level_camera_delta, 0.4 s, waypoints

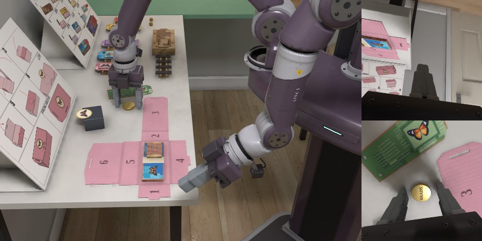R -155 712 1059, 1 100 0, 99 -1 -13, 57. L 16 639 640, -77 64 -5, 4 -4 -100, 0. Base. Camera 726, 0 59 81, 100 -1 0

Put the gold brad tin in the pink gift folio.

R500500500500500500472 L500500500
